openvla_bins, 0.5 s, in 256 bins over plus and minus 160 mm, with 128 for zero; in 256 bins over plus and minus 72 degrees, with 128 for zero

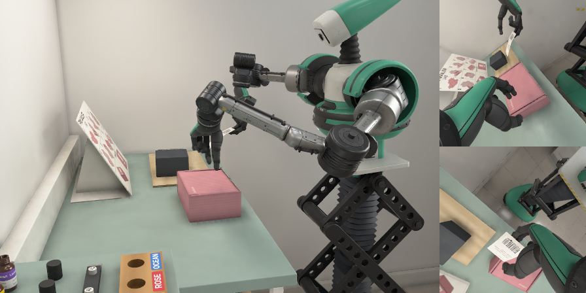R 19 -75 1476, -67 74 -3, 69 64 33, 50, tips 15 14 124, 24 79 125, 6 79 125, -10 40 66, -22 39 60. L -15 42 1183, 7 96 27, 22 25 -94, 45, tips 15 -17 124, 24 -77 126, 6 -77 125, -10 -40 66, -21 -39 60. Base. Camera 1377, -1 -97 -25

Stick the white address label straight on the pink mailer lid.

125 131 117 128 128 128 111 128 134 128 128 126 128 128 125 128 128 128 127 128 128 127 124 131 130 128 128 128 107 128 125 128 128 129 128 128 129 128 128 128 128 128 128 128 128 128 128
